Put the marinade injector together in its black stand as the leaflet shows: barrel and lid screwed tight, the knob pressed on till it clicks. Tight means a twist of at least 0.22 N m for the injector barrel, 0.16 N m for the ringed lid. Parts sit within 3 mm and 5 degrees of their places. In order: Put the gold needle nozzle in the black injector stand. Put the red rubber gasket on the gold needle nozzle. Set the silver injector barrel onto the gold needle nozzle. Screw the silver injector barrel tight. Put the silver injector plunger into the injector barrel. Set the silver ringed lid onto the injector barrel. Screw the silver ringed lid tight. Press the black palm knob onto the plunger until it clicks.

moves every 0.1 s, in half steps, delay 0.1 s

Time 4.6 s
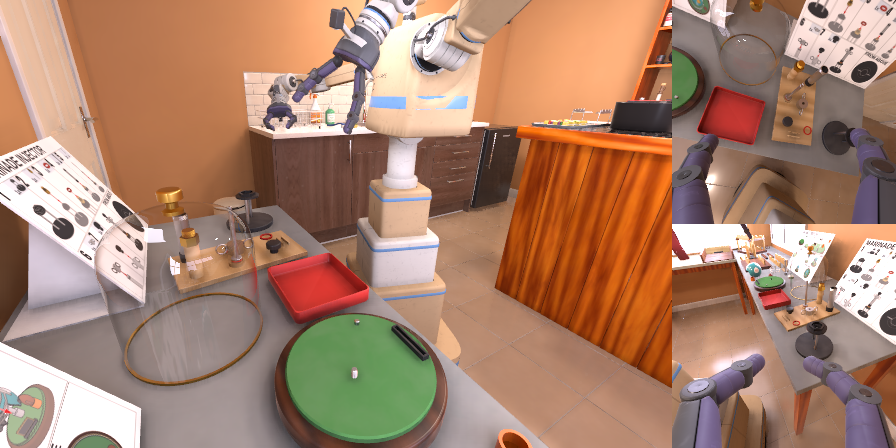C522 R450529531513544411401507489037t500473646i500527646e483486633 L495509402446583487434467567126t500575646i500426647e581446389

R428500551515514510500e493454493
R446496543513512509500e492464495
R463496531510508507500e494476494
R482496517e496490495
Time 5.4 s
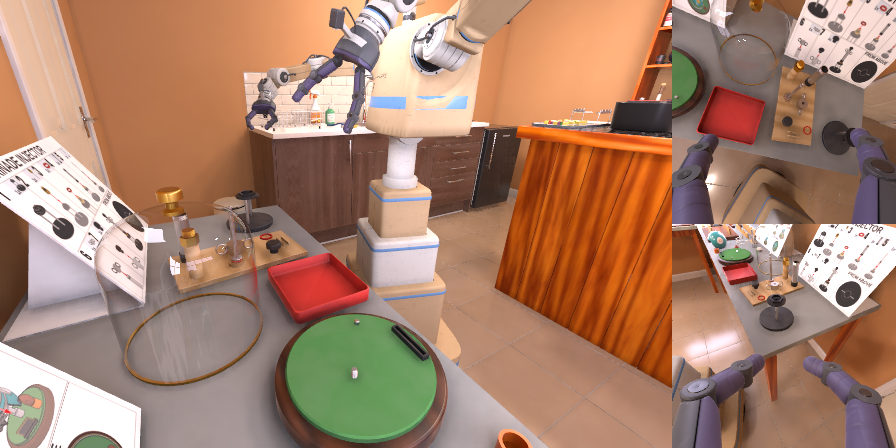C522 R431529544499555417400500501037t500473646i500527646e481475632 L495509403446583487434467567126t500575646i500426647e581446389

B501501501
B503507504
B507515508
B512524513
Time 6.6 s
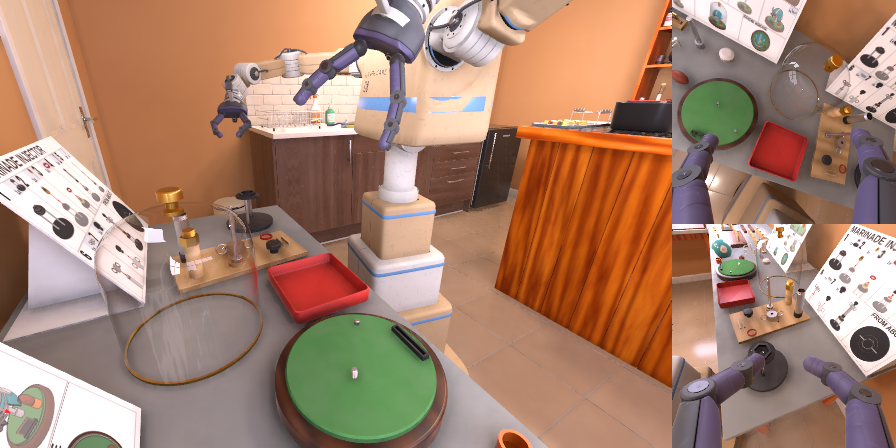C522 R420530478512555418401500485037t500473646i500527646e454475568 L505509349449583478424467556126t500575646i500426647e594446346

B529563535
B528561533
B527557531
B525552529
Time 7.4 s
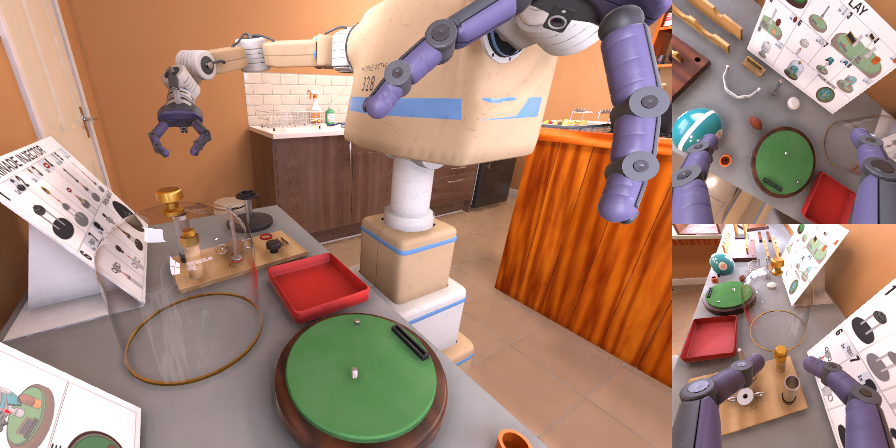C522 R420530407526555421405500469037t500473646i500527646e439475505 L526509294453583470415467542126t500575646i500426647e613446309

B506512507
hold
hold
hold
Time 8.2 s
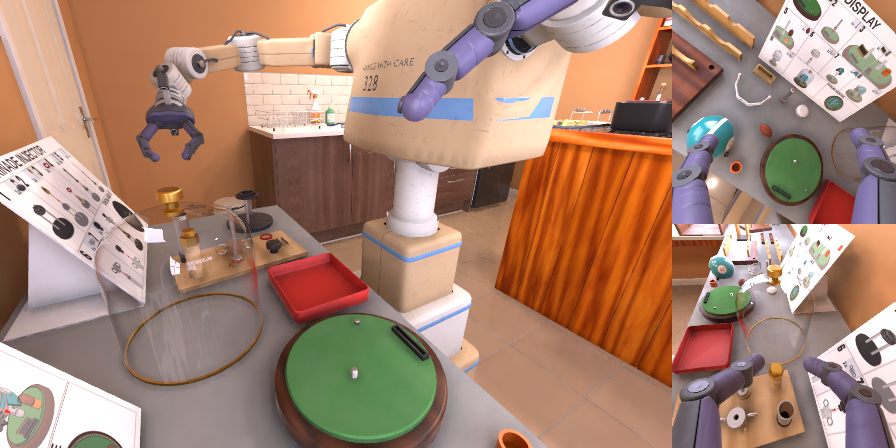C522 R421530400527556421406500467037t500473646i500527646e438475500 L529509289454583469415467541126t500575646i500426647e615447306

hold
E493499
E471497
E439495
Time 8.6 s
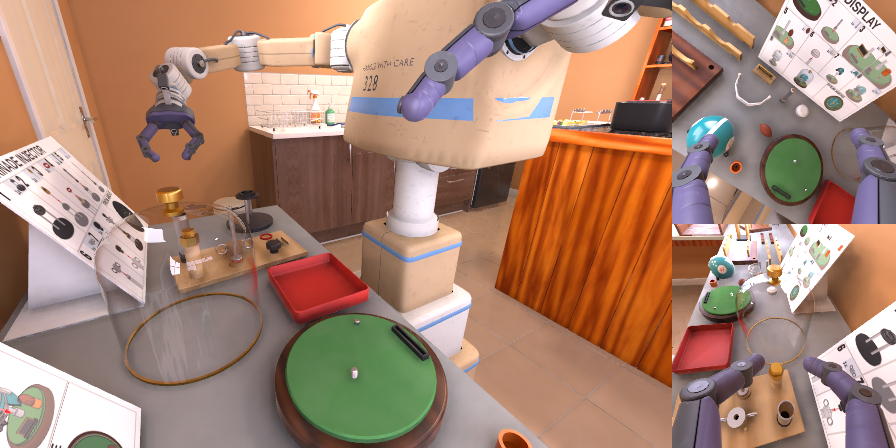C522 R421530400527556421406500467037t500473646i500527646e438475500 L529509289454583469415467541126t500575646i500426647e614447306

E405492
E377489
E360487
E356487
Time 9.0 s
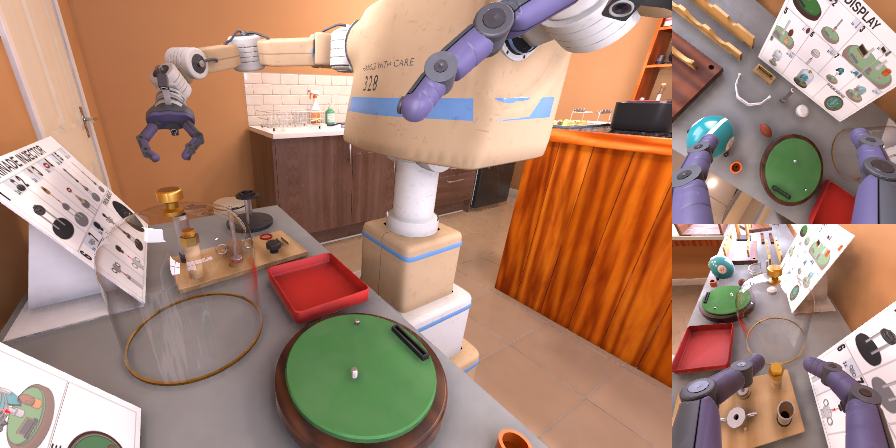C522 R421530400527556421406500467037t500473646i500527646e438475500 L529509289454583469415467541126t500575646i500426647e614447306

E365488
E388490
E422493
hold
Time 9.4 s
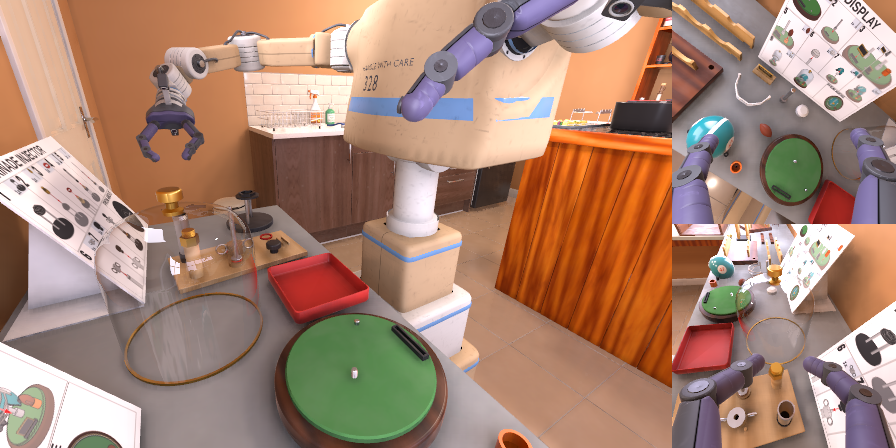C522 R421530400527556421406500467037t500473646i500527646e438475500 L529509289454583469415467541126t500575646i500426647e614447306

hold
hold
hold
hold
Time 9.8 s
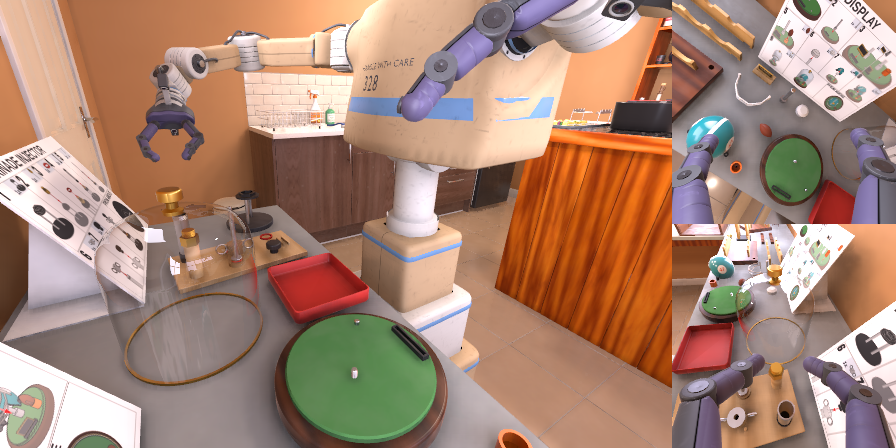C522 R421530400527556421406500467037t500473646i500527646e438475500 L529509289454583469415467541126t500575646i500426647e614447306

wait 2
R506514497
R511532490
R516552484500498500500
R517564479
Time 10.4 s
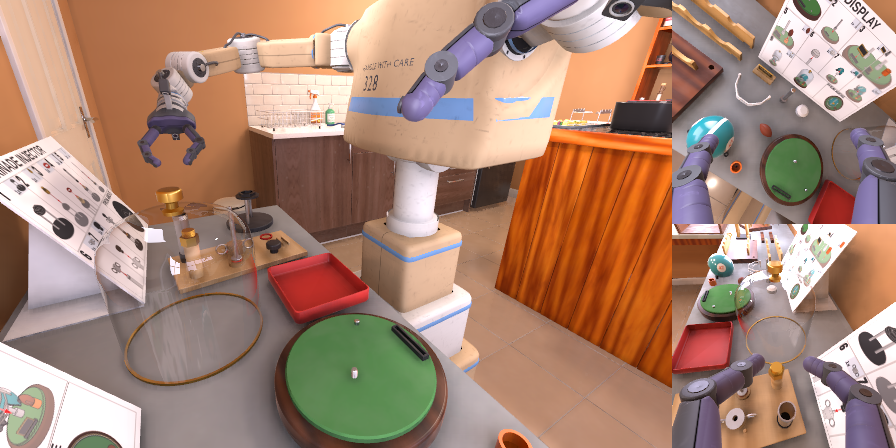C522 R422533399527556422406500467037t500473646i500527646e437477499 L529509289454583469415467541126t500575646i500426647e614447306

R519570479500498500500
R519568479
R516556484500498502500
R512540488
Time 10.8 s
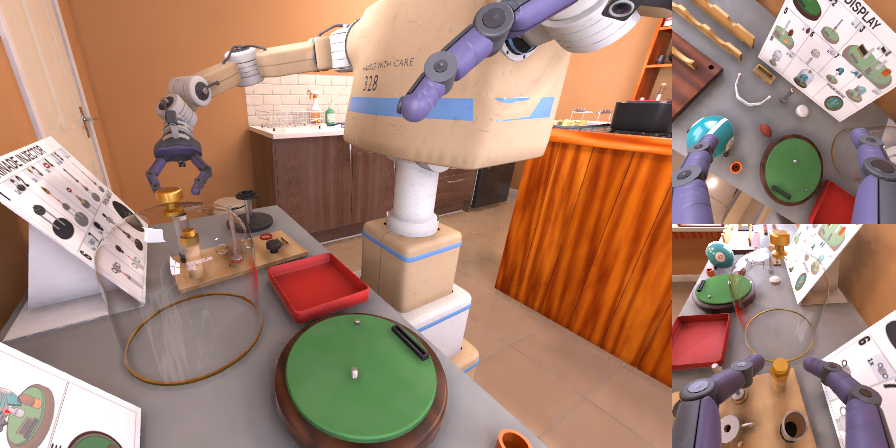C522 R426549394529556422406501465037t500473646i500527646e437487491 L529509289454583469415467541126t500575646i500426647e614447306

R507520495
hold
hold
hold
R505510495
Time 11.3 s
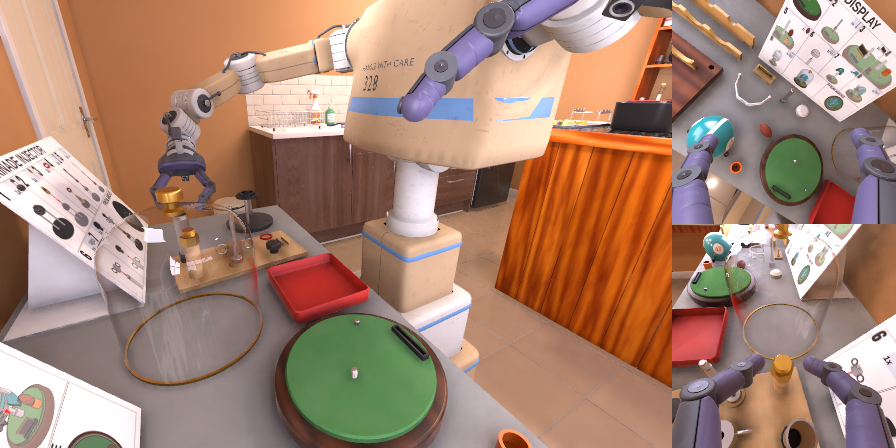C522 R427554392529556422406500465037t500473646i500527646e438489490 L529509289454583469415467541126t500575646i500426647e615447306

R508524487
R510534482
R508534485
R506532489
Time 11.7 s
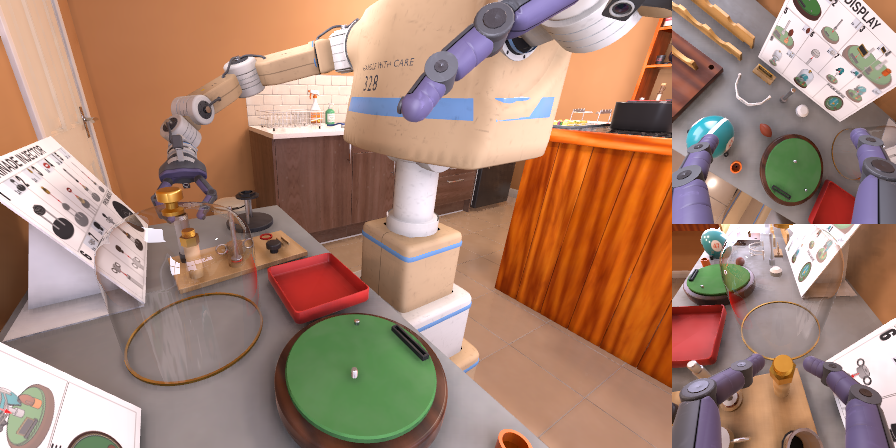C522 R428558390529556422406500465037t500473646i500527646e438492487 L529509289454583469415467541126t500575646i500426647e614447306

R505526491
R503514495
hold
hold
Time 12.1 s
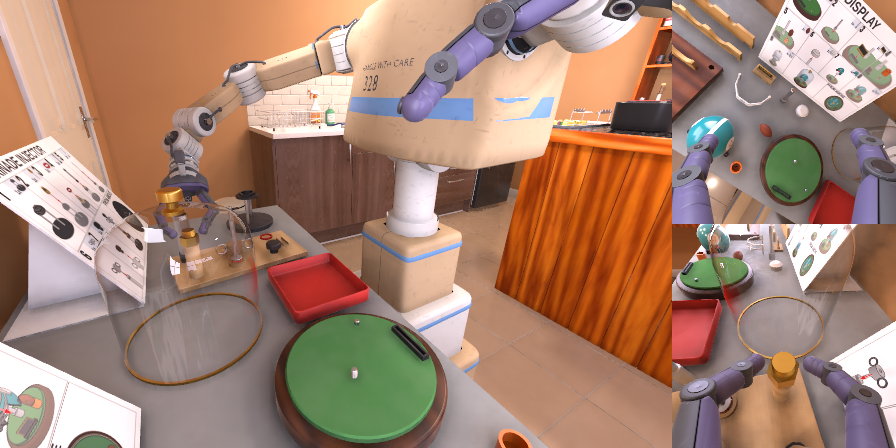C522 R429564387529556422407500465037t500473646i500527646e439496483 L529509289454583469415467541126t500575646i500426647e614447306

hold
Rt500512500i500489500
Ri500488500
Rt500511500i500488500
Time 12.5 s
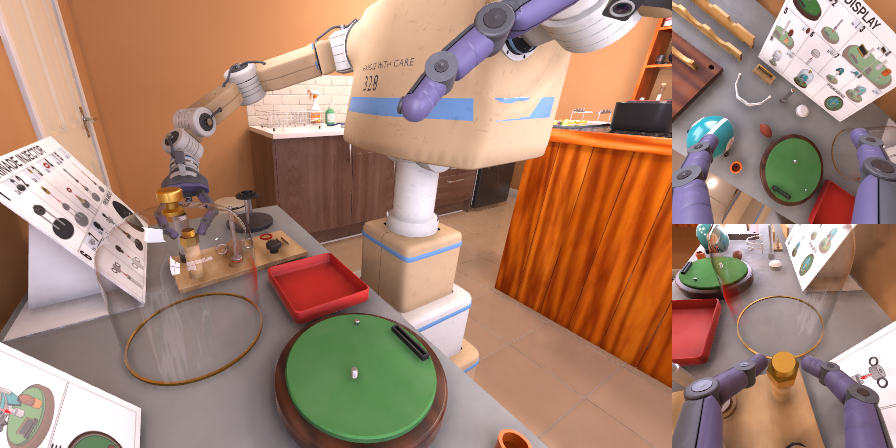C522 R428564387529556422406500465026t500479646i500522647e439496483 L529509289454583469415467541126t500575646i500426647e615447306

Rt500502498i500496498
Rt500506496i500491495
Rt500505497i500491496
Ri500492497
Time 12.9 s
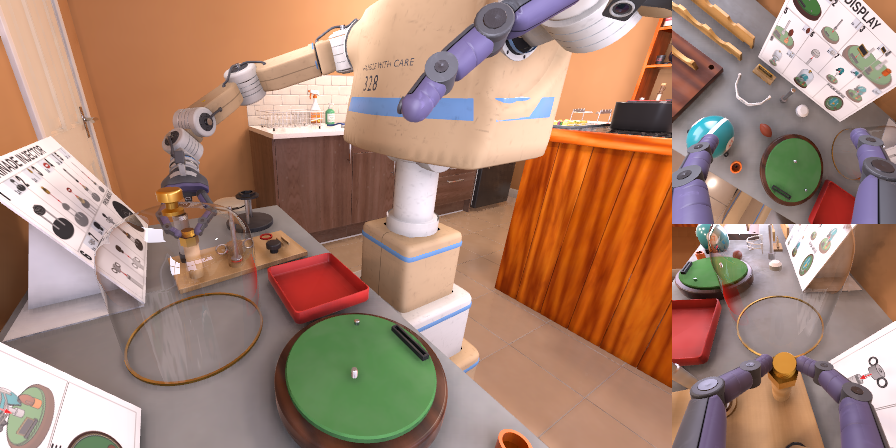C522 R428564387529556422406500465020t500482645i500518646e439496483 L529509289454583469415467541126t500575646i500426647e614447306

R503496504t500507498i500491497
R503482504e496486501
R500462502e493474505
R500440502e492464513
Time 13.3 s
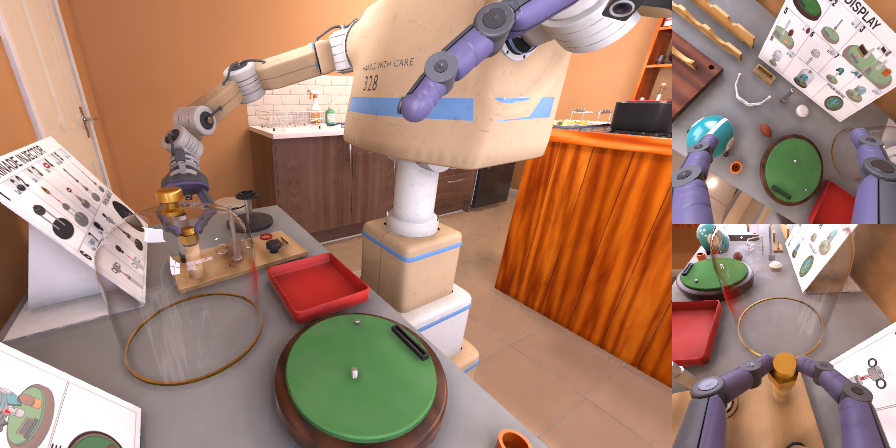C522 R429562387529556422406500465020t500482645i500518646e439495484 L529509289454583469415467541126t500575646i500426647e614447306

R502422502t500507498i500490497e493458519
R503424522t500509497i500487496e495458535
R508440553500502498500t500511496i500485494e498466559
R510464585500506498500t500512495i500482493e508476586
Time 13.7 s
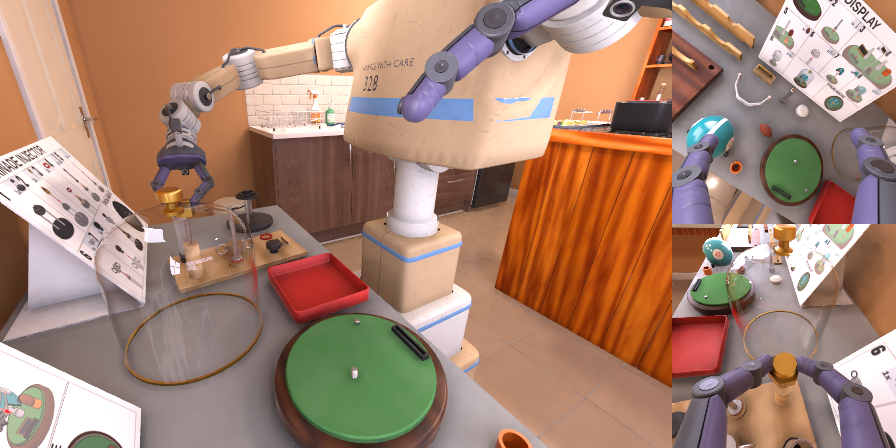C522 R429548390528556422406499465019t500483646i500518646e437486489 L529509289454583470415467541126t500575646i500426647e615447306

R514482607498506498500t500513495i500480492
R514490621498508500500t500514494i500478491
R516496623500508500500
R516496623500508498500
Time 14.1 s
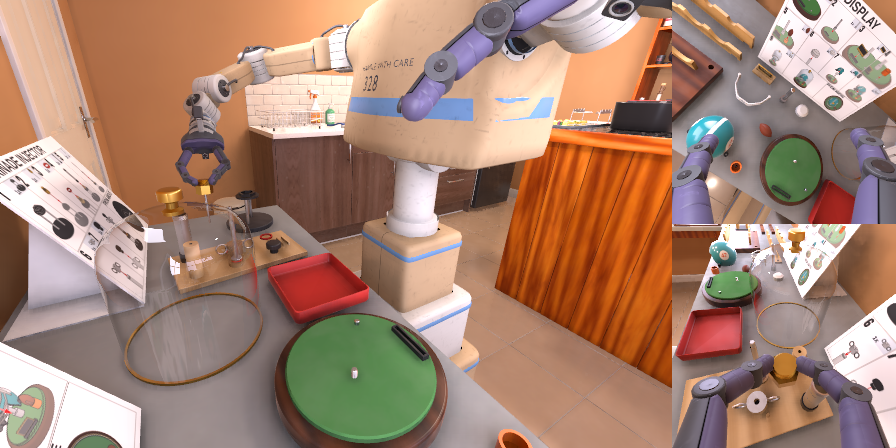C522 R431544412523556420404499472018t500483645i500518646e441482511 L529509289453583470415467541126t500575646i500426647e615447306

R515496621500506498500
R513496621500506500500
R513496621500506500500
R515496617500508498500
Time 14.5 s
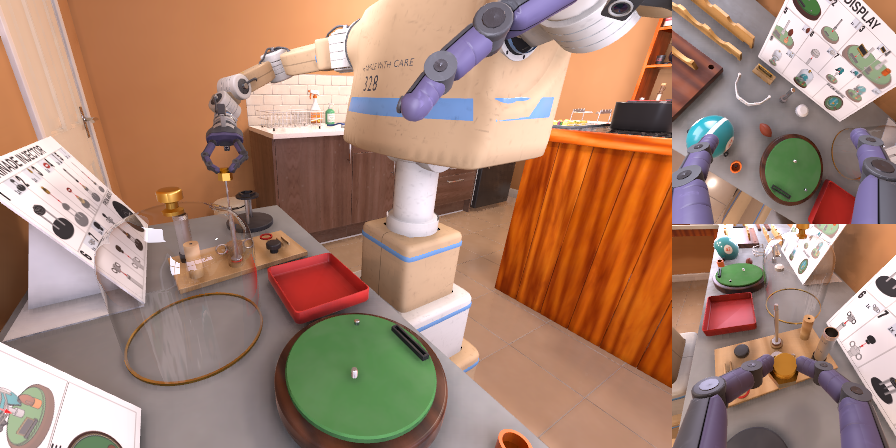C522 R434544441518555419402499478018t500483645i500518646e458479536 L529509289454583469415467541126t500575646i500426647e614447306

R514496611502508498500
R513496593500506500500
R511496573500504500500
R507498546
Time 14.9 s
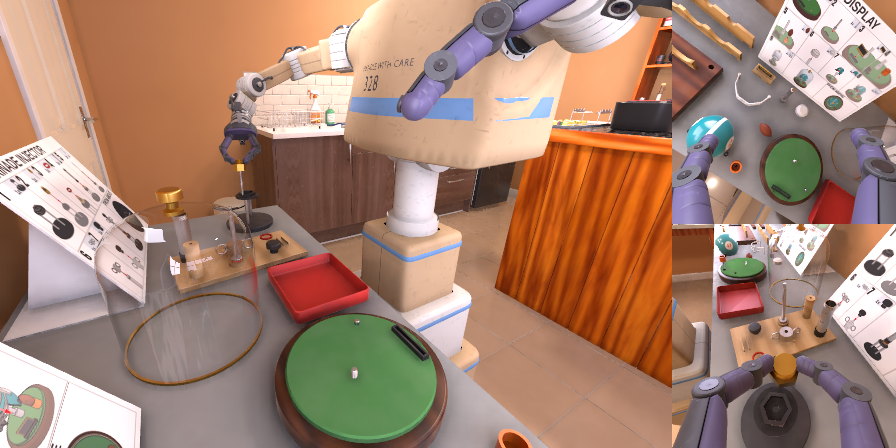C522 R436543459514555418401499483018t500483645i500518646e469478546 L529509289454583469415467541126t500575646i500426647e614447306

hold
hold
hold
hold
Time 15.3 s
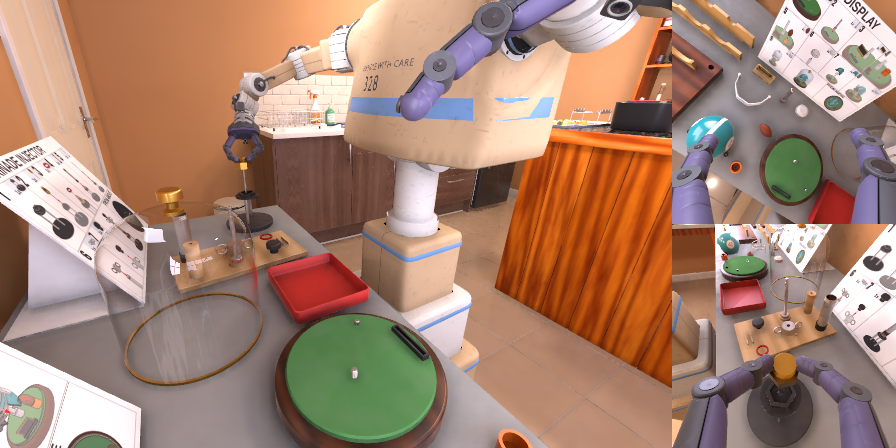C522 R437543463514556418401500483018t500483645i500518646e472477548 L529509289454583469415467541126t500575646i500426647e614446306

hold
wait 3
R504502497504516499500
R508506497508532499500
R512508498510538499500e543502520
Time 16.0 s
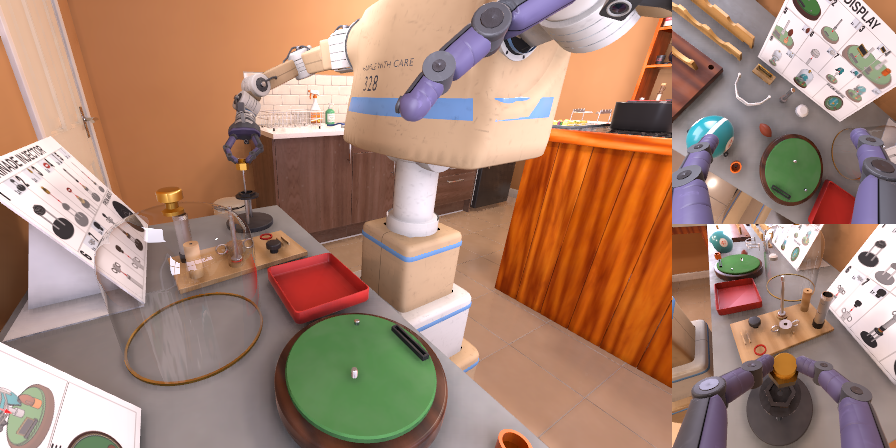C522 R436544463508557418400501491018t500483645i500518646e473477548 L528509289454583469415467541126t500575646i500426647e614446306

R510508499508536499500
R506512499506522499500
R504518501
R505518503502502498500
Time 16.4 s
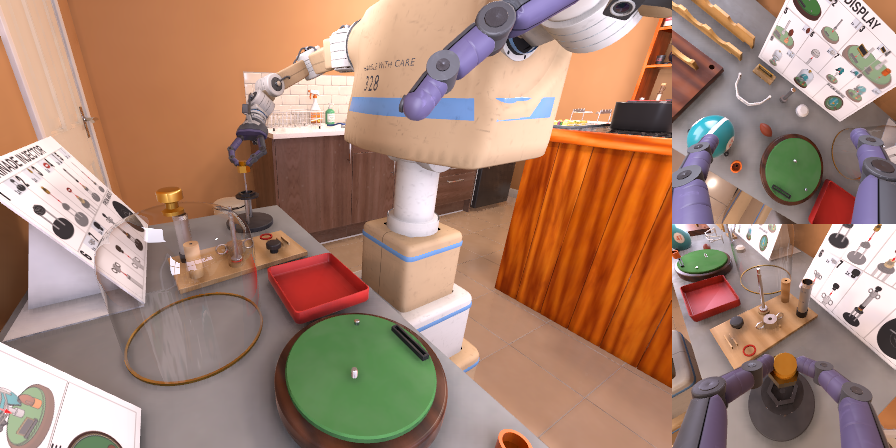C522 R437545462492561421401500511018t500484645i500518646e480477552 L529509289453583469415467541126t500575646i500426647e614446306

R505518505
hold
hold
R505508503
